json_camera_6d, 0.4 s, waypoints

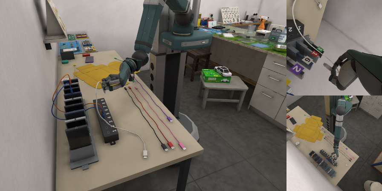R -166 -38 694, -93 32 -20, 33 48 -81, 0, tips 17 39 107, 19 53 109, 6 46 61. Base. Camera 556, 0 -86 -51
{"arm": {"position": [-0.166, -0.038, 0.694], "rotation": [0.164, 0.818, 0.551, 0.335, 0.479, -0.811], "gripper": 0.000, "thumb": [0.017, 0.039, 0.107], "index": [0.019, 0.053, 0.109], "middle": [0.006, 0.046, 0.061]}, "base": [0.000, 0.000, 0.000]}

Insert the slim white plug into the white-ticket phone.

{"arm": {"position": [-0.229, -0.010, 0.664], "rotation": [0.121, 0.822, 0.556, 0.306, 0.502, -0.809], "gripper": 0.000, "thumb": [0.020, 0.058, 0.095], "index": [0.023, 0.034, 0.095], "middle": [0.006, 0.045, 0.061]}, "base": [0.000, 0.000, -0.001]}
